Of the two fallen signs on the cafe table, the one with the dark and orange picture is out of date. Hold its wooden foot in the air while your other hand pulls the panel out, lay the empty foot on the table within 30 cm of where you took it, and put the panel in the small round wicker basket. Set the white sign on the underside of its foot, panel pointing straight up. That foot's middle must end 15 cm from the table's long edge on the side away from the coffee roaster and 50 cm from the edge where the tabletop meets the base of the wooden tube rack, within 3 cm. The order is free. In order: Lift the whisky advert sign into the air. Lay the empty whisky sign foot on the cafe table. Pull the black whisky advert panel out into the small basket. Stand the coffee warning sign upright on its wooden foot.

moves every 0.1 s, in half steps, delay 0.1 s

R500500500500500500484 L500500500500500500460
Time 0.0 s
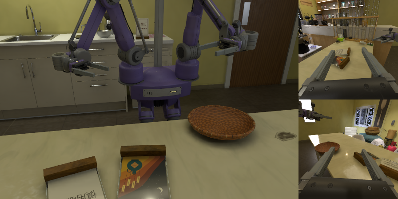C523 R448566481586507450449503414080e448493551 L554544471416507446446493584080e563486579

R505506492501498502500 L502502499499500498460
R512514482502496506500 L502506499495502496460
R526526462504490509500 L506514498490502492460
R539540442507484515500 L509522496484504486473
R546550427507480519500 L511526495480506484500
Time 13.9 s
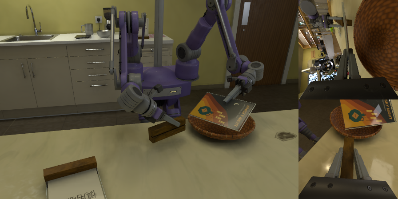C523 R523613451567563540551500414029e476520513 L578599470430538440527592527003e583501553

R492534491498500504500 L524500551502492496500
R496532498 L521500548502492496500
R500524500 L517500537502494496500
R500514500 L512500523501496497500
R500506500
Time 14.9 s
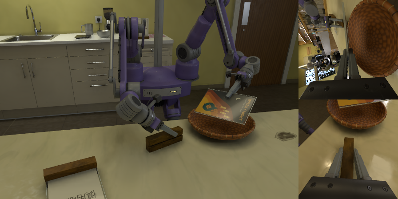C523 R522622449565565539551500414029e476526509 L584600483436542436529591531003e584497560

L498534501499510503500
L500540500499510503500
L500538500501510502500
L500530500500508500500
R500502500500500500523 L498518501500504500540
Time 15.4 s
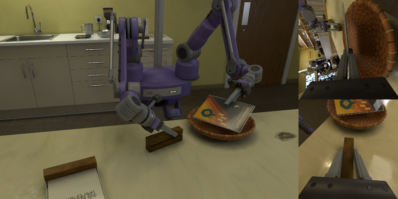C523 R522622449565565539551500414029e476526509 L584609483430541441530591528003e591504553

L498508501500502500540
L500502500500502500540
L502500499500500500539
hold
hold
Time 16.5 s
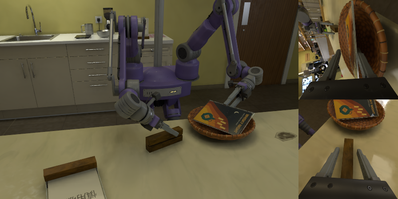C523 R521618448565565539551500414052e475525510 L584613484431546444534589532045e592506551

R473440484498500504500 L513530513518502484500
R468452480495500508500 L514516515511500488500
R459474474492500517500 L520494520506500494500
R452494469487500528500 L527474528503500498500
R448504467486500533500 L531456533
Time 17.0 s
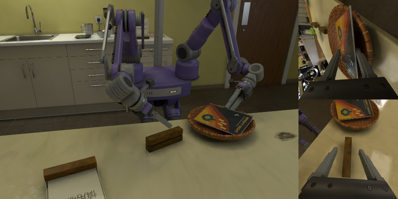C523 R511606443559573535551501414064e473519514 L589617488436559451543580541045e590503554

R448508467484500534500 L529448534500500500492
R445510466484500534500 L515454524503498501500
R445510466484500534500 L497464509508496502500
R446510464485500536500 L476476496511494502500
R446508464485500536500 L465486489512494504500
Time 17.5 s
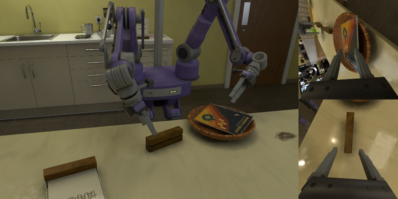C523 R497608434533592524550505413064e473516516 L592605494437561452542579546037e584495563

R446508464484498534500 L460490486513494506500
R444508465484498534500 L458492487513494506500
R444506465485500536500 L458492487512492504500
R444504465485500536500 L460490486512492504500
R444504465484500534500 L460490486512494504500
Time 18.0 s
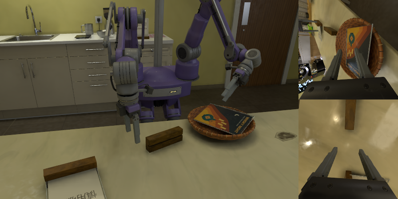C523 R482610424501599511548509413064e475516516 L581603491437564456535574557037e576492566

R446504464482498535500 L458492487513494506500
R446504464482498535500 L458492487513492506500
R445504466484500534500 L460490486512492504500
R445502466485500536500 L460490486512494504500
R446502464485500536500 L458490487512494504500
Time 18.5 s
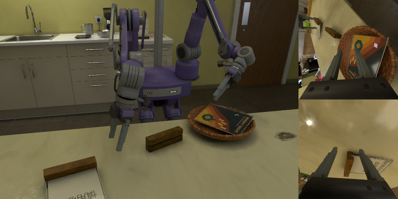C523 R466611415470595496546511412064e477518515 L570600487438567460528567568037e571490569

R446500464484500534500 L460492486513494506500
R445500466484500534500 L461490487513492506500
R447500465485498536500 L464492488512494504500
R447498465485498536500 L467492490509494503500
R448498467484500534500 L478496492507496503500
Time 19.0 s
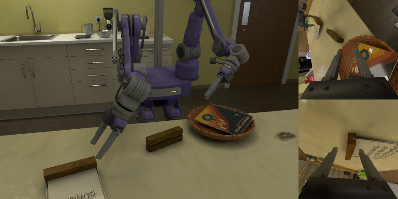C523 R452611405441579483542513410064e478523511 L559598483437569464522560577037e567488571

R452498469485500531500 L489498498
R463498476489500524500
R476500485494500516500
R488500493497500509500
hold
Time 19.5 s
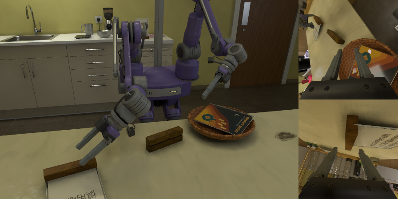C523 R442611399425562476540513409064e479530507 L557597483437569465520558579037e566488571

hold
hold
R493506497500500500497
R487512494
R475522490
R465530487500498500487
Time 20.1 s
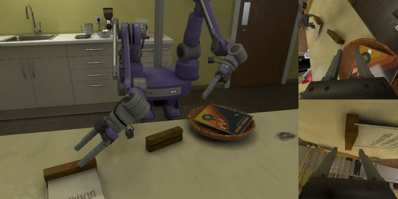C523 R440612398425561476539513409063e478532506 L557597483437569465520558579037e566488571

R461534484 L499500498
R462534486
R472526490
R481516493
R491506497
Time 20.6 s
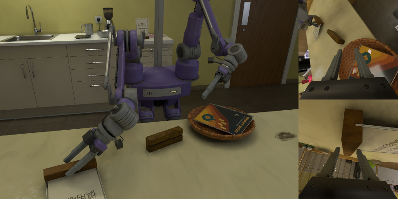C523 R431620395425561475540513409050e474539503 L557597482437569465520558579037e566488571

R499502498499500498497
hold
R500500500500500500460
R500500500500500500460
R500500500500500500467
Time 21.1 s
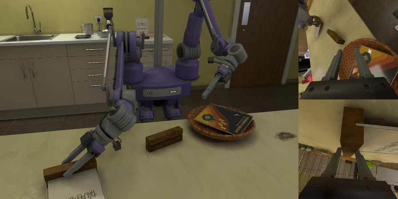C523 R430621394425562475540512409033e474540503 L557597483437569465520558579037e566488571

hold
hold
hold
R500488500 L485496495506498501500
R500474500 L467492490512494504500
R499456506497500499500 L440486481519490507500
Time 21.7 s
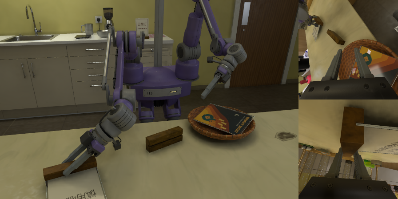C523 R430620394425562475540513409029e474539503 L555597482437570466518556581037e566488571

R496444512493500497500 L419482474524486508500
R490452528488500493500 L406478468530484509500
R484470546482502490500 L403478467531484511500
R482482557477502486500 L403478467531484511500
R480488561476504485500 L403478467531484511500
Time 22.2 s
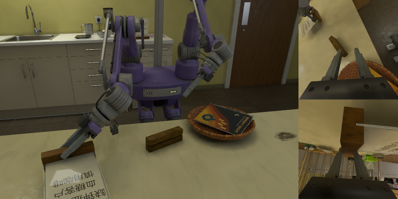C523 R428609401429563469540500408029e472525510 L532592474435572476503534594037e562488570

R478490562476504485500 L401476469532484513500
R478490562476502485500 L400476467532484513500
R478490562476502485500 L402476466531482511500
R478490562476504485500 L402476466531482511500
R478488562474504486500 L401476469531484511500
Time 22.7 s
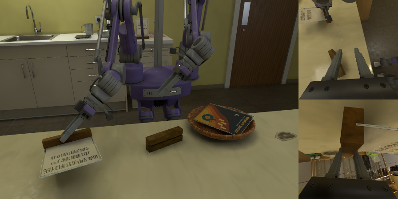C523 R422607418437564456536474410029e469508524 L505585465431571487486504599037e558491563

R478488562474504486500 L403476467531484511500
R479490563476502485500 L402476466531484511500
R477490565476502485500 L402476466531484511500
R478488562474504486500 L402476466531482511500
R478488562474504486500 L402476466530482514500
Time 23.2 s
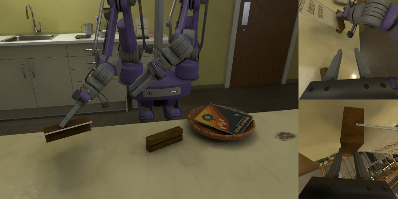C523 R416604435444560443529449419029e466498536 L478579456425567497473473592037e550498551

R478488562476502485500 L402474466530484514500
R478488562476502485500 L402474466531484511500
R480488561477504486500 L403476467530484509500
R479488556478504488500 L409478470528484510500
R483490544482502490500 L432482475520488509500
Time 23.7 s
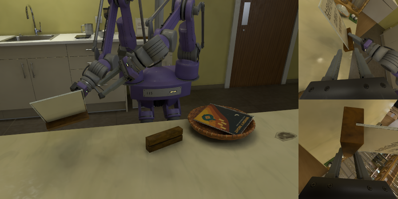C523 R410601452450553431518429432029e463493546 L451572447419559504464445575037e540509539

R490494528488500493500 L456488483513492506500
R496498512493500497500 L480494491
R499498503 L494498499502498503500
hold
hold
